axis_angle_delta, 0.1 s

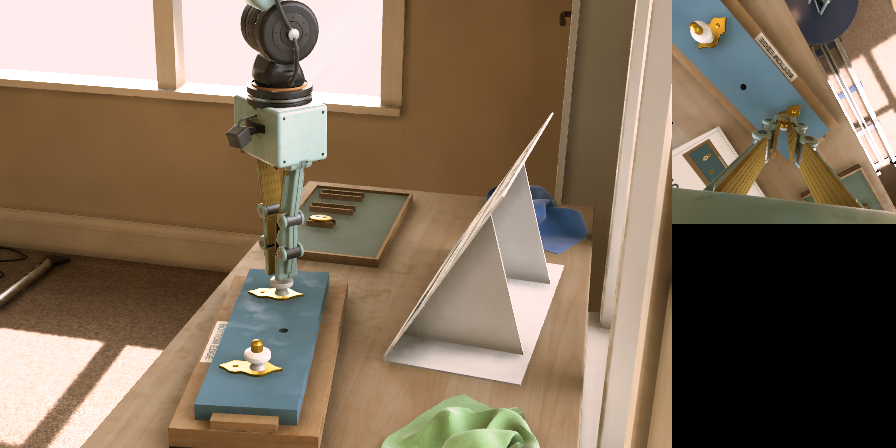R 625 192 105, 0 0 -100, -49 87 0, 13. Base. Camera 558 -1182 705, 10 92 -37, 99 -10 1

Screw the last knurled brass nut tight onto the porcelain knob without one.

position: 0.0 0.0 0.0; rotation: 0.00 0.00 -1.00 0.5; gripper: 2.8
base: 0.0 0.0 0.0
